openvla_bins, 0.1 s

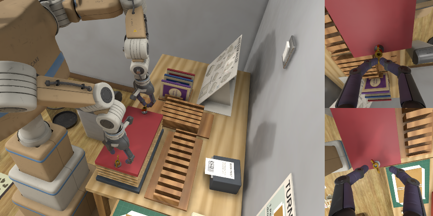R -149 168 860, -3 64 77, 85 43 -32, 49, tips 0 -33 146, 0 33 147. L -71 -17 1090, 5 62 79, -89 -33 31, 0, tips 0 8 145, 0 -7 146. Base. Camera 914, 6 -72 -69

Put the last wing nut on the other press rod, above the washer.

128 128 128 128 128 128 101 128 128 128 128 128 128 128 129 129 128 128 128 0 128 128 128 128 128 128 128 128 128
